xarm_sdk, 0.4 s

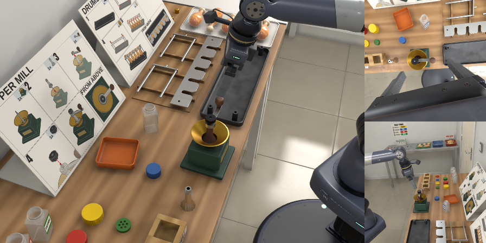R 331 -322 268, 16 -19 -97, -75 -66 1, 110. Camera 975 278 976, -46 -54 -70, -77 64 0
arm.set_servo_cartesian([330.7, -322.1, 268.3, 179.5, -14.6, -48.5])
arm.set_gripper_position(850)

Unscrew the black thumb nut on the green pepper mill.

arm.set_servo_cartesian([349.7, -296.1, 280.1, 184.6, -17.6, -60.5])
